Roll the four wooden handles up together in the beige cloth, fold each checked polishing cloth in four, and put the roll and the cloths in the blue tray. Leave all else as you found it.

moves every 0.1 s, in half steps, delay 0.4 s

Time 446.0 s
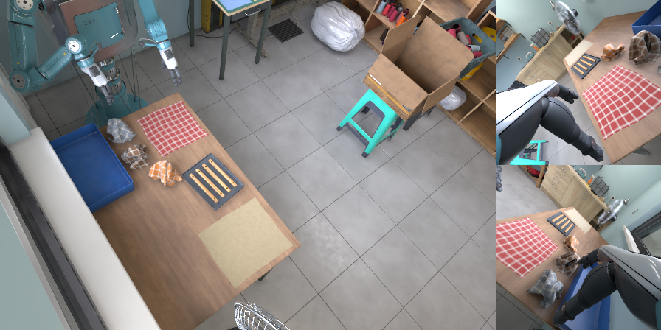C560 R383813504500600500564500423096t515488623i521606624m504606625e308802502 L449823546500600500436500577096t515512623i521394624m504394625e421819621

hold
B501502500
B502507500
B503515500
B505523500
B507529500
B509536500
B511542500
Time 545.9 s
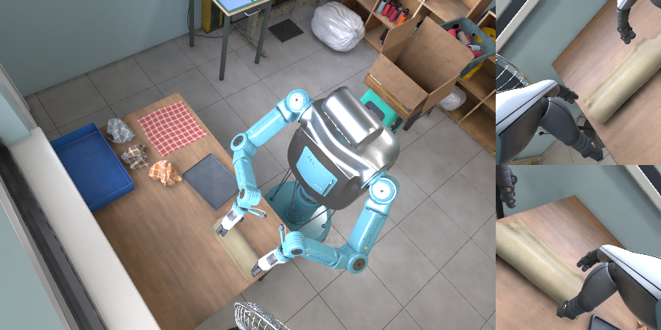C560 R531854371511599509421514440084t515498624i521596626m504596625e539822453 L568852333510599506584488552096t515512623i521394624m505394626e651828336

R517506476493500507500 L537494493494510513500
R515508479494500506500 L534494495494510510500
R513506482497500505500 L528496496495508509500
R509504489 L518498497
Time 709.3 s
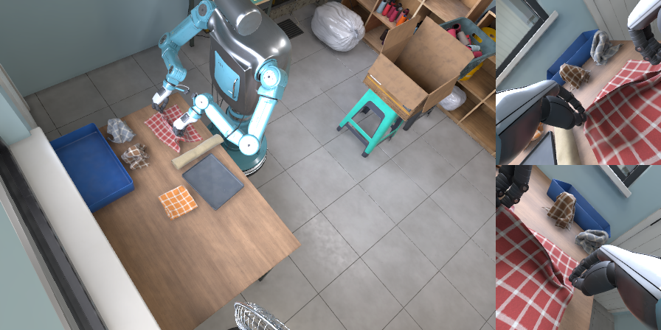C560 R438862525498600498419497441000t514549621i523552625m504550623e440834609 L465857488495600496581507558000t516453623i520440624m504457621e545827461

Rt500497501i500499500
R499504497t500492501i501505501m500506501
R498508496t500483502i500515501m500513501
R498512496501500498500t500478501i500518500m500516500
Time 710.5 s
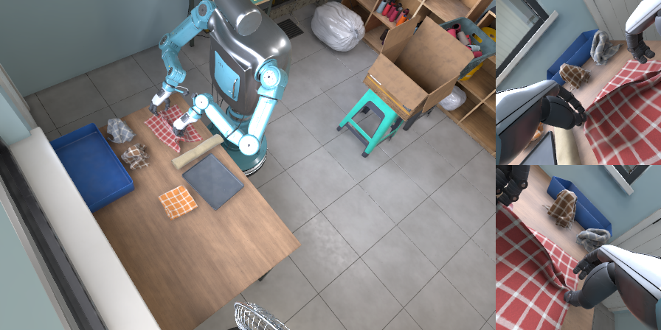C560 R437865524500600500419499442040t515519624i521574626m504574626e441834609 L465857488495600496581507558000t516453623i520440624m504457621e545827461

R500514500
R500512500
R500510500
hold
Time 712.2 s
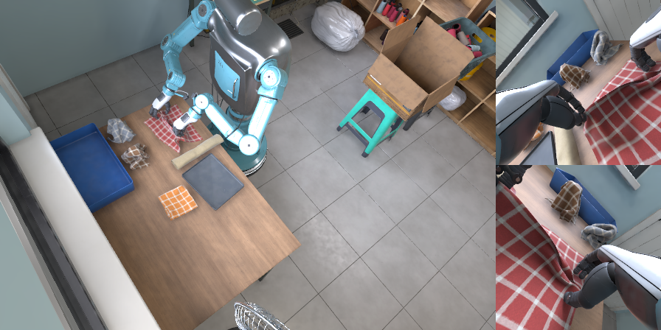C560 R437871524500600499419500442040t515519624i521575625m504574625e443836610 L465857488495600496581507558000t516453623i520440624m504457621e545827461

Rt501501500
Ri500500501
Rm500501501
R500506500
Rt501502500
hold
Rt500500501i500501500m499503501
Rt500494501i500508500m499509501
Rt500486500i500515499m499517500
R501506503t501478499i500517499m500524499
R501506503t501474498i500515500m500526498
Rt501478497m501521498
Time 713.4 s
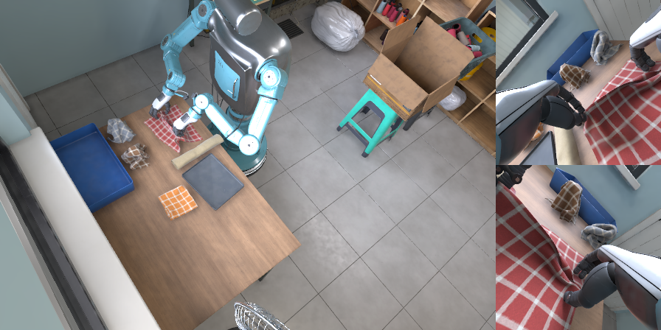C560 R437871524500600499419500442042t515519625i521576626m504576625e443836610 L465856488495600496581507558000t516453623i520440624m504457621e545827461

Rt500493499i500503500m501513498
Rt499501500m500508499
R500504500t499512503i500495501m500494502
Rt500519503i499490502m500487503
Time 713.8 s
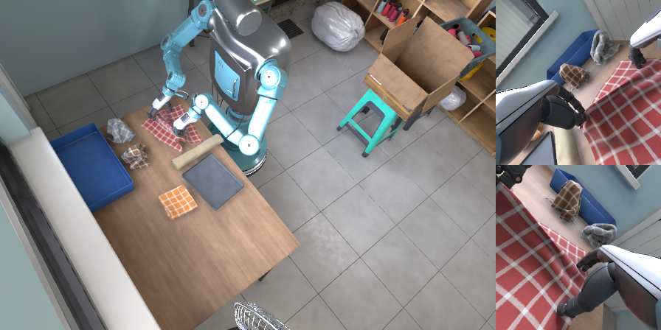C560 R437872524500600499419500442093t516492623i521596625m504604624e443836610 L465857488495600496581507558000t516453623i520440624m504457621e545827461

R500506500t500526502i499485501m500484502
Rt501524501i500487501m500488501
R501508503t501516500i500492500
R499506502t501508499i500497499m500495500
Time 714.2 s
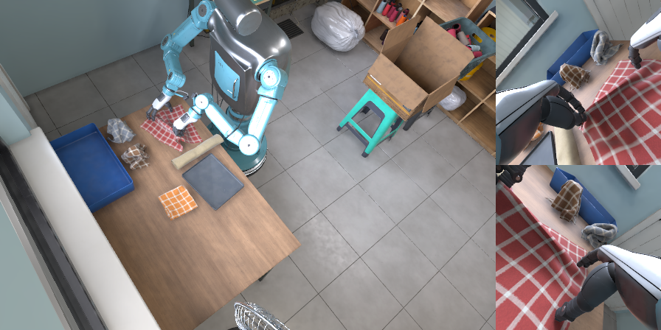C560 R437871524500600499419500442086t515497625i521593626m504604625e443836610 L465856488495600496581507558000t516453623i520440624m504457621e545827461

Rt500501499m500496500
Rt500503498i500495498m500491499
R500504500t500501499i500496499m500492500
Rm500493500
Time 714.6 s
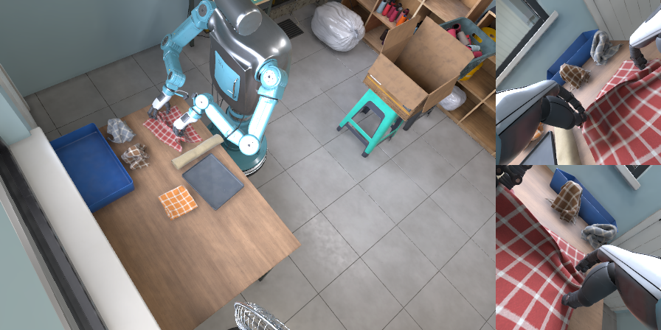C560 R437871524500600500419500442055t516516625i521581626m504592625e443836610 L465857488495600496581507558000t516453623i520440624m504457621e545827461

R502504501m500496501
hold
R502506501m500498500
Rt500499500
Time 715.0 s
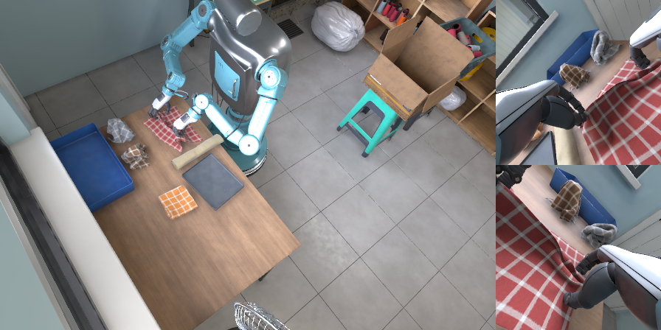C560 R437871524500600500419500442049t516517624i521577625m504584625e443836610 L465857488495600496581507558000t516453623i520440624m504457621e545827461

hold
hold
hold
hold
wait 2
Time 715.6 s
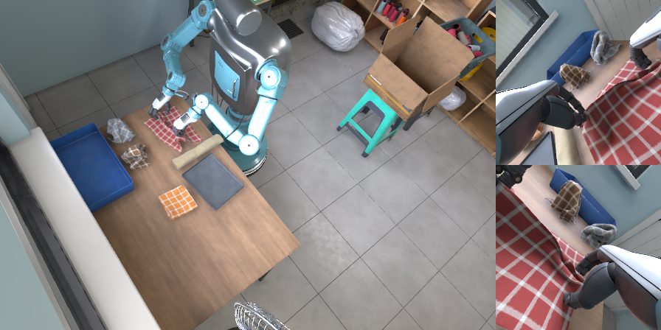C560 R437871524500600499419500442047t515517624i521577625m504582625e443836610 L465857488495600496581507558000t516453623i520440624m504457621e545827461

R500504500501500498500
R500504500502500497500t500498500i500501500
R500502500504500493500t500497500i500503500m500498500
R498502499505500491500t500497500i500503501m500498501
R498502499508500491500
R498502499509500489500
R497504498507500488500
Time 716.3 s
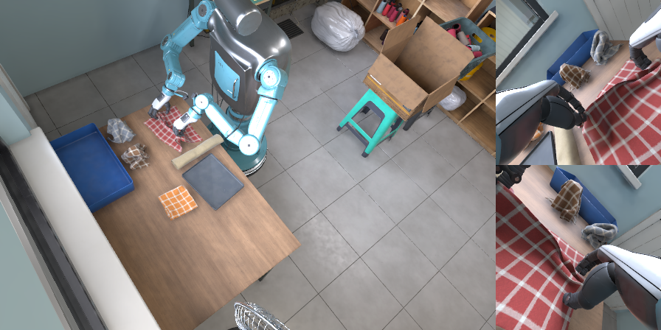C560 R437871524502600501419502442049t515516624i521578625m504582625e443836609 L465857488495600496581507558000t516453623i520440624m504457621e545827461

R493504496508500486500i501501500m499499501
R493506496510500487500
R492506493510500487500i501503500
R491508492509500489500m500502501
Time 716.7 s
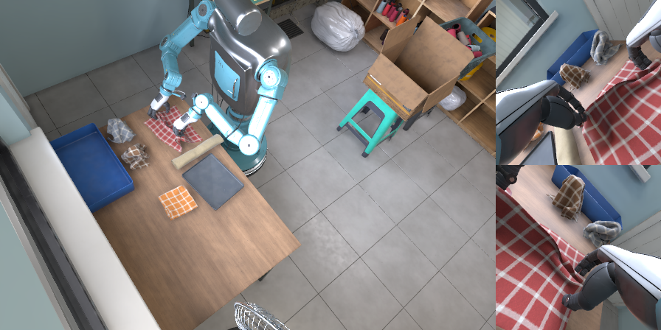C560 R436871523508600505419510442051t515514624i521579626m504580625e442835607 L465856488495600496581507558000t516453623i520440624m504457621e545827461

R484508488i500505500m500504501
R481508486m500505501
R477508484i500507500m500506501
R477510484m500506501
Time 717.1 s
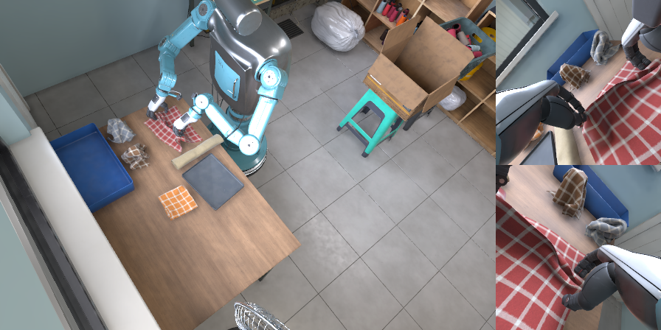C560 R435870522516598511420519443048t515514624i521577625m504577625e440833603 L466856488495600496581507558000t516453623i520440624m504457621e545827461

R477510484i501507500m500506501
R481510486m500507501
R488510493
Ri500506501m500507501
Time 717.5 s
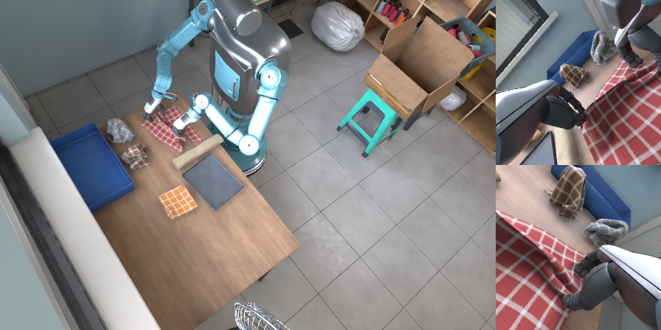C560 R430870519517598511420520443049t515514624i521578625m504578625e439832599 L466856488495600496581507558000t516453623i520440624m504457621e545827461

Rm500507502
hold
hold
hold
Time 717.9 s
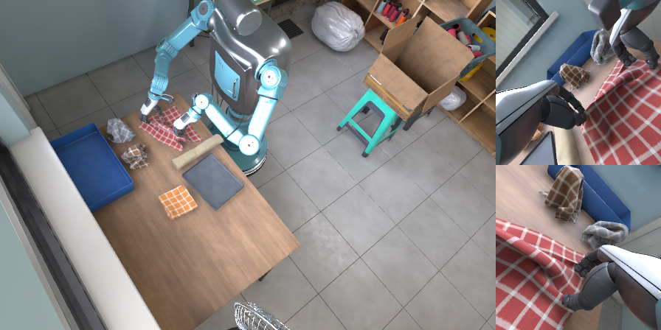C560 R428870517516598511420520443052t515514624i521581625m504580625e439831598 L466856488495600496581507558000t516453623i520440624m504457621e545827461

R501504503500500500500t500504500i500496500m500497500
R501498503499500502500m500496500
R502492504498500503500i500495500m500495500
R505486503497500505500t500504500m500499500
R508490507496498507500t501513498i500492499m500496499
R508496510495498509500t499500500i500499500m500499500
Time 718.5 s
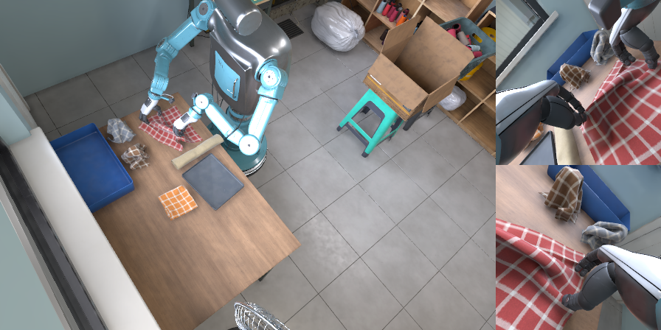C560 R428870517515598510420519443050t515515624i521580626m504580625e439832598 L465857488495600496581507558000t516453623i520440624m504457621e545828461

R513498513492498509500t499497500
R518500516492498509500
R517502515493498508500
R511504509496500507500
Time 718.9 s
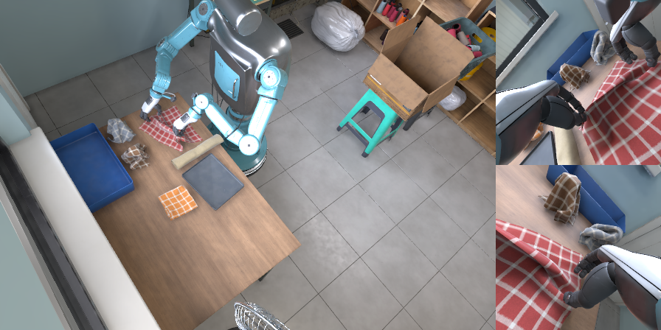C560 R429868518511599508420514442035t516524624i521573625m504575625e439832601 L465856488495600496581507558000t516453623i520440624m504457621e545827461

R507510504497500505500
R503516502
R502520501499500502500
R502522501499500502500
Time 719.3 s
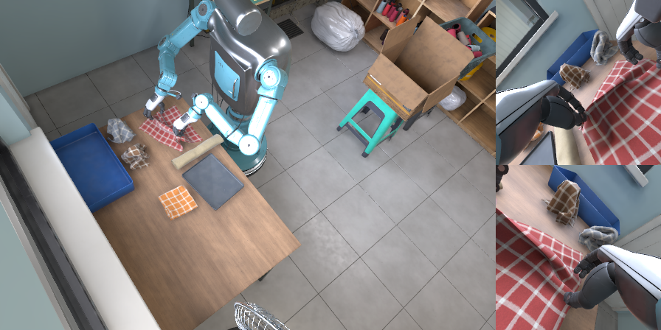C560 R432868521505600503420505440042t515518624i521576625m504576625e441834606 L465856488495600496581507558000t516453623i520440624m504457621e545827461

R502514501
R501510503500500500500
hold
hold
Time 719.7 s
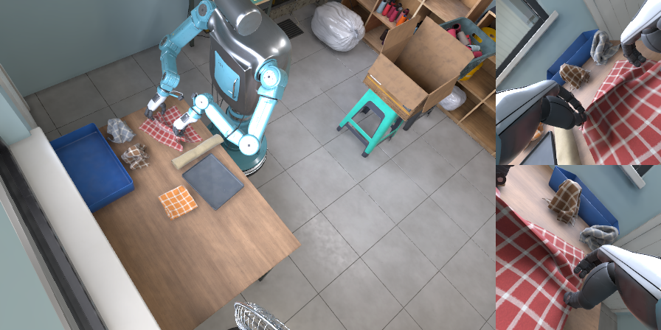C560 R432871521502600501420502440042t515518624i521576625m504575625e442835608 L465857488495600496581507558000t516453623i520440624m504457621e545827461

Rm500502501
R502508501
hold
Ri500502500
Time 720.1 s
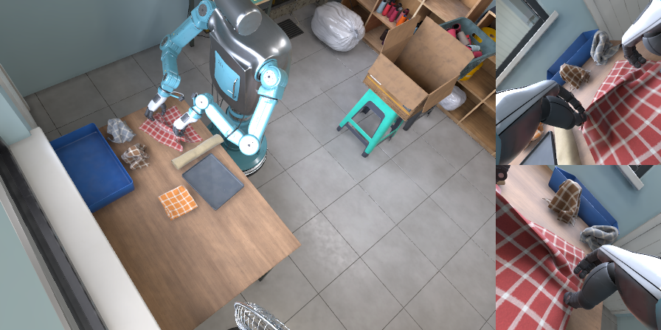C560 R432871521501600500420501440042t515518624i521576625m504575625e442835608 L465856488495600496581507558000t516453623i520440624m504457621e545827461

Rm500503501
hold
Rm501503502
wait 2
Rm500503502
R502508501m500502502
Rt500504500i500496500m500496500
R502508501m500495500
Rt500504500i500495500m500495500
Rt500504500i500495500m500496500
Rm500496500
Rt500503500i500496500m500496500
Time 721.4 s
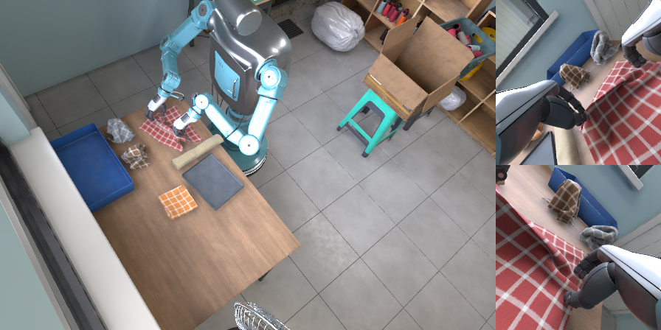C560 R432871521501600500420501440037t515521624i521574625m504572625e442835608 L465857488495600496581507558000t516453623i520440624m504457621e545827461

Rt500503500i500496500
Rt500503500i500496500m500496500
Rt500504500i500496500m500496501
Rt500504500i500496500
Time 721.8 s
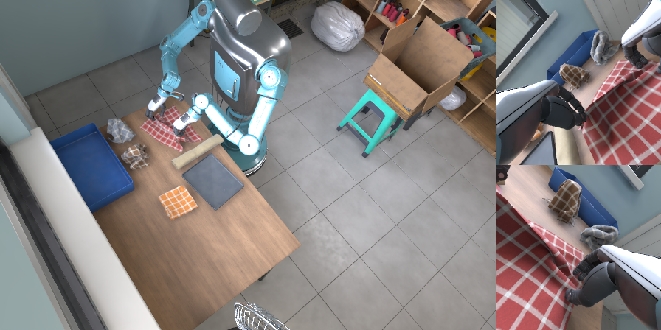C560 R432871521501600500420501440029t515524624i521569625m504567625e442835608 L465856488495600496581507558000t516453623i520440624m504457621e545827461

Rt500504500i500496500m500496500
Rt500504500i500495500m500496500
Rt500504500i500495500m500496500
Rt500504500i500495500m500496500
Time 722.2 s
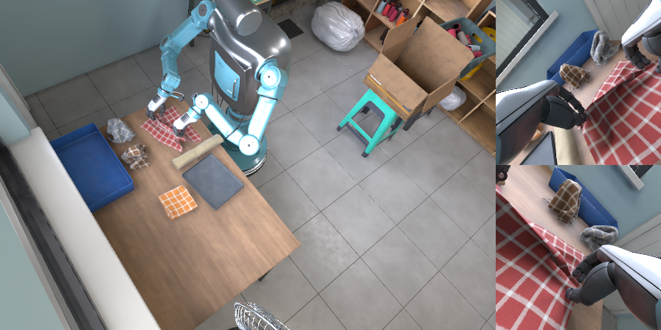C560 R432871521501600500420501440020t515528624i521564625m504562625e442835608 L465856488495600496581507558000t516453623i520440624m504457621e545827461

Rt500504500i500495500m500496501
Rt500504500i500495500m500496501
Rt500505500i500495500m500496500
Rt500505500i500495500m500495500
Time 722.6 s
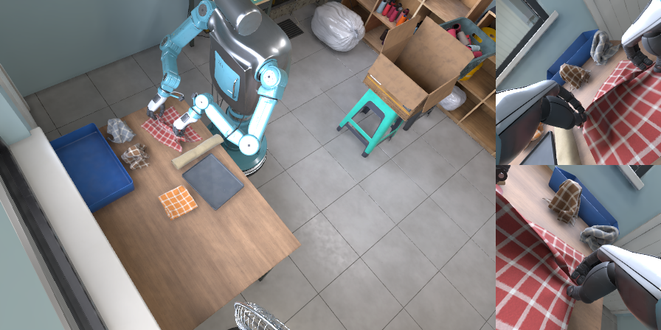C560 R432871521501600500420501440012t515532624i521559625m504557625e442835608 L465856488495600496581507558000t516453623i520440624m504457621e545827461

Rt500506500i500494500
Rt500502499i500494499m500495500
Rt500504499i500494499m500499500
Rt501513496i499492497m500497498
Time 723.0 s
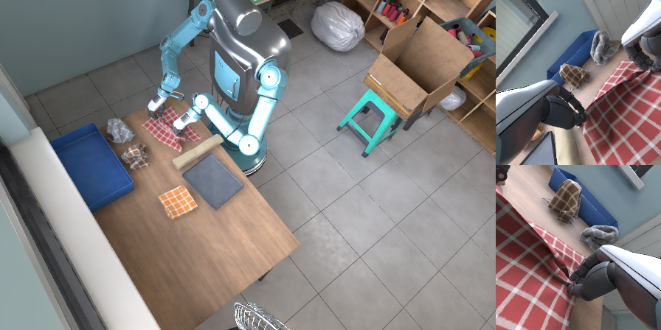C560 R432871521501600500420501440004t515534625i521554626m504553625e442835608 L465856488495600496581507558000t516453623i520440624m504457621e545827461

Rt502522493i499488495m500495497
Rt503527490i498486493m500493496
R501506503
Rt504527490m501492496
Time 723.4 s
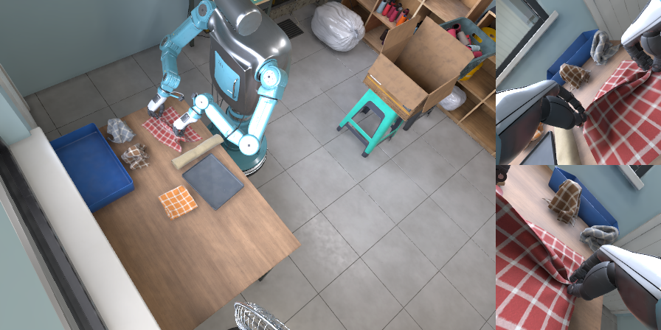C560 R432871521501600500420501440002t514533625i521550626m504551625e442835608 L465857488495600496581507558000t516453623i520440624m504457621e545827461

R501508503m501493497
hold
hold
hold
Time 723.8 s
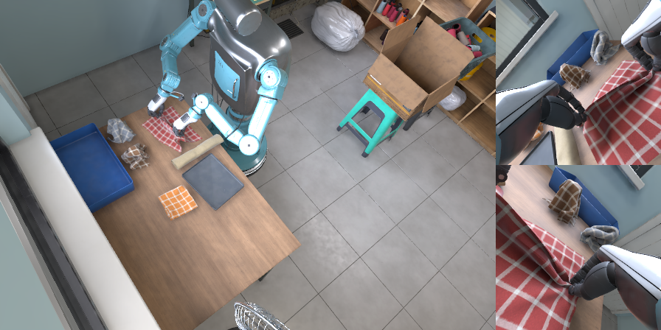C560 R432871521502600500420501440000t512534625i518548625m504550625e442835608 L465857488495600496581507558000t516453623i520440624m504457621e545827461

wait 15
R501500503
R502492504500500500500
R501482503499500502500
R501474503498502503500
R502470504497502505500
R507468504497502505500
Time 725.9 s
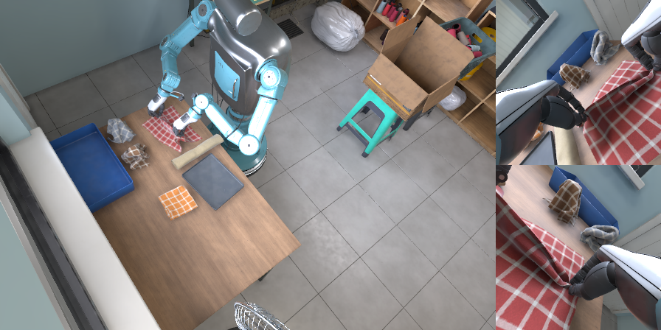C560 R433870521502600501420502440000t512534625i518548624m504550625e442835608 L465857488495600496581507558000t516453623i520440624m504457621e545827461

R508468507497502505500
R508472507497502505500
R508478507497502505500 L500500500
R506482506
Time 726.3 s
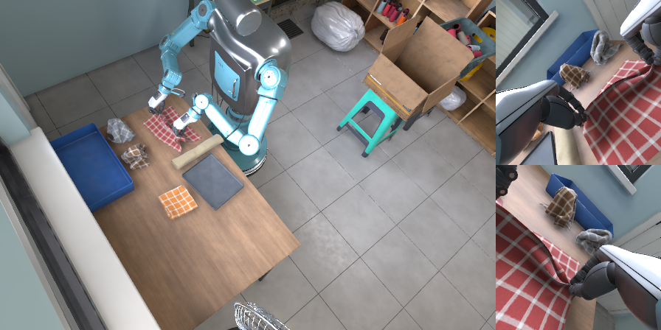C560 R433864522498600499419498441000t512534625i518548624m504550625e441835608 L465856488495600496581507558000t516453623i520440624m504457621e545827461

R502490504499500502500
R502496501
hold
hold
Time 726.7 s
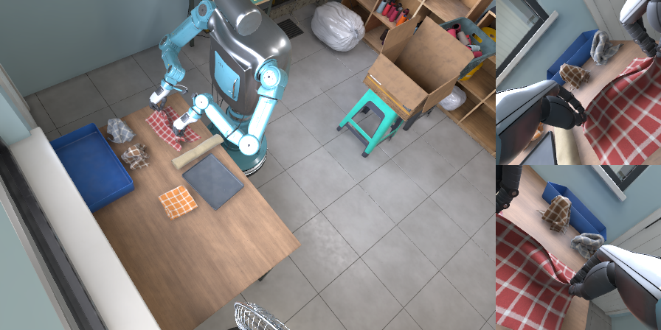C560 R435859523495600496419494442000t512534625i518548624m504550625e441834608 L465856488495600496581507558000t516453623i520440624m504457621e545827461

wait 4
R501490503 L500492500499500502500
R502478504499500502500 L500484500
R503470507498500503500 L500478500498500503500
R503468507498500503500 L498474499498500503500
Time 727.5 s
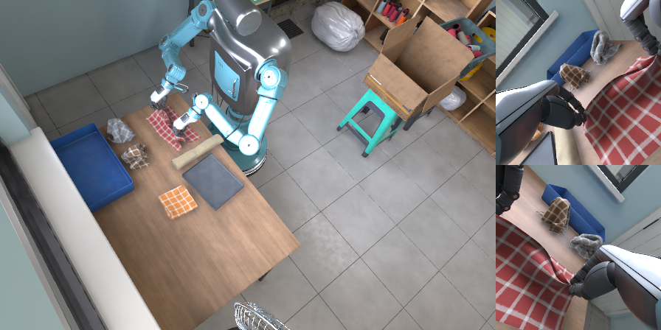C560 R435859524495600496419493442000t512534625i518548624m504550625e441834608 L465856488495600496581507558000t516453623i520440624m504457621e545827461

R501466505497500505500 L497470498497500505500
R499462502495500504500e486488496 L496464495498500508500
R497458501494500506500 L492460493497500510500
R494458499493500508500 L488460488497500510500
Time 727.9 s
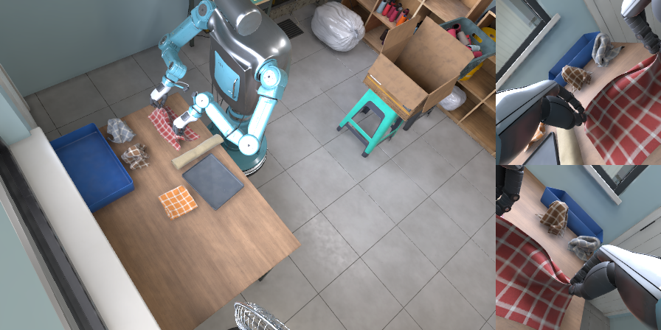C560 R435854525493600495419491442000t512534625i518548624m504550625e440834608 L465853488493600495581509558000t516453623i520440624m504457621e544827460

R491464495490500508500 L485462486497500510500
R486468492490500508500 L482466484495500509500
R482474487493500508500 L482474484495500509500
R481478486494498506500 L481478486497502510500
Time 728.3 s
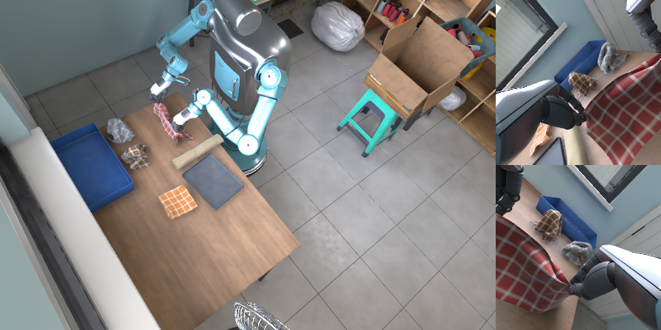C560 R435845525489599491419486443000t512534625i518548624m504550625e438831606 L464845486487599492581515557000t516453623i520440624m504457621e543824459

R482482484495498504500 L482482484498502508500
R481486486495500504500 L485486486497500505500e495488492
R487492490 L491494492498500503500
hold
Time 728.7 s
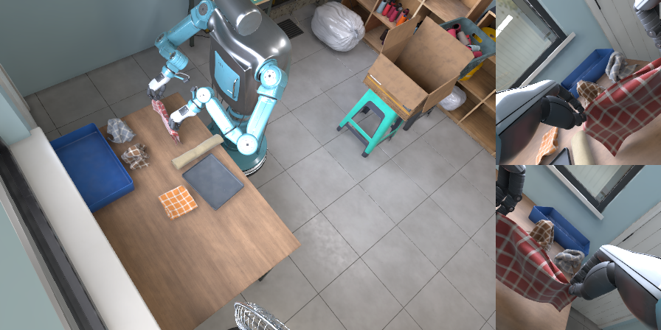C560 R432839522483597485420478444000t512534625i518548624m504550625e436830605 L460838483481598489579522557000t516453623i520440625m504457621e542822458

L500500500
hold
hold
hold
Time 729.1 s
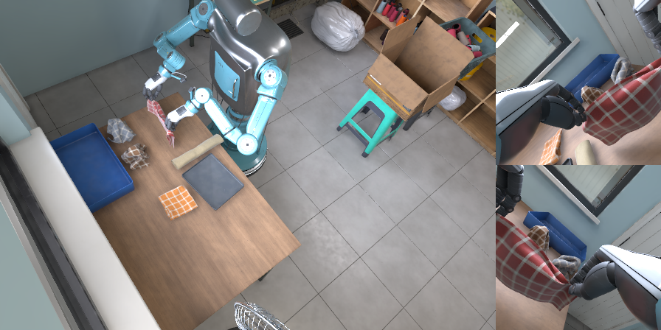C560 R428836520481597483421475444000t512534625i518548624m504550625e435829605 L457836481477597488579526556000t516453623i520440625m504456621e541821456

hold
hold
hold
hold
